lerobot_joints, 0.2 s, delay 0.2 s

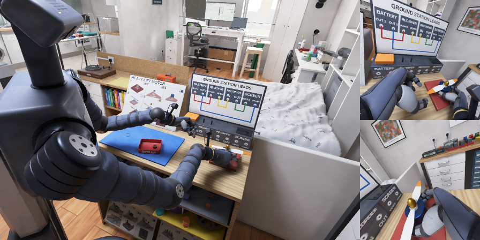R joints 44 -2 -57 52 -27 -50 145, 732 27 44, 66 51 -56, 61 -79 0, 67, tips 15 6 124, 24 87 126, 7 88 126, -10 40 62, -21 39 56. L joints 17 29 -27 111 8 -56 94, 599 143 137, 47 -64 -62, -81 -59 0, 19, tips 15 -23 124, 15 -71 125, 6 -43 74, -10 -40 66, -21 -39 59. Torso joints 789. Camera 132 -578 712, 40 77 -51, 90 -43 5
{"right_j1.pos": 43.6, "right_j2.pos": -2.1, "right_j3.pos": -57.0, "right_j4.pos": 52.1, "right_j5.pos": -26.6, "right_j6.pos": -49.6, "right_j7.pos": 144.6, "right_grip.pos": 69, "right_thumb_x.pos": 15.0, "right_thumb_y.pos": 5.8, "right_thumb_z.pos": 124.4, "right_index_x.pos": 23.8, "right_index_y.pos": 87.3, "right_index_z.pos": 125.6, "right_middle_x.pos": 6.8, "right_middle_y.pos": 87.7, "right_middle_z.pos": 125.7, "right_ring_x.pos": -10.0, "right_ring_y.pos": 40.1, "right_ring_z.pos": 61.9, "right_little_x.pos": -21.4, "right_little_y.pos": 39.0, "right_little_z.pos": 55.9, "left_j1.pos": 16.6, "left_j2.pos": 28.6, "left_j3.pos": -27.0, "left_j4.pos": 111.4, "left_j5.pos": 8.0, "left_j6.pos": -55.8, "left_j7.pos": 94.2, "left_grip.pos": 20, "left_thumb_x.pos": 15.2, "left_thumb_y.pos": -22.7, "left_thumb_z.pos": 124.5, "left_index_x.pos": 15.3, "left_index_y.pos": -70.8, "left_index_z.pos": 125.4, "left_middle_x.pos": 6.3, "left_middle_y.pos": -43.5, "left_middle_z.pos": 74.1, "left_ring_x.pos": -9.7, "left_ring_y.pos": -40.2, "left_ring_z.pos": 66.1, "left_little_x.pos": -21.5, "left_little_y.pos": -38.7, "left_little_z.pos": 59.5, "t1.pos": 788.8}

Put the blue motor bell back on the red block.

{"right_j1.pos": 39.6, "right_j2.pos": 5.4, "right_j3.pos": -57.9, "right_j4.pos": 67.5, "right_j5.pos": -23.7, "right_j6.pos": -56.2, "right_j7.pos": 141.5, "right_grip.pos": 70, "right_thumb_x.pos": 14.8, "right_thumb_y.pos": 5.5, "right_thumb_z.pos": 124.4, "right_index_x.pos": 23.8, "right_index_y.pos": 87.6, "right_index_z.pos": 125.6, "right_middle_x.pos": 6.9, "right_middle_y.pos": 88.1, "right_middle_z.pos": 125.7, "right_ring_x.pos": -10.1, "right_ring_y.pos": 40.4, "right_ring_z.pos": 65.7, "right_little_x.pos": -21.4, "right_little_y.pos": 39.9, "right_little_z.pos": 58.3, "left_j1.pos": 16.7, "left_j2.pos": 28.6, "left_j3.pos": -26.9, "left_j4.pos": 111.5, "left_j5.pos": 8.1, "left_j6.pos": -55.8, "left_j7.pos": 94.2, "left_grip.pos": 20, "left_thumb_x.pos": 15.3, "left_thumb_y.pos": -22.7, "left_thumb_z.pos": 124.5, "left_index_x.pos": 15.2, "left_index_y.pos": -70.5, "left_index_z.pos": 125.4, "left_middle_x.pos": 6.1, "left_middle_y.pos": -43.7, "left_middle_z.pos": 73.9, "left_ring_x.pos": -9.7, "left_ring_y.pos": -40.2, "left_ring_z.pos": 65.7, "left_little_x.pos": -20.7, "left_little_y.pos": -39.3, "left_little_z.pos": 59.7, "t1.pos": 788.1}
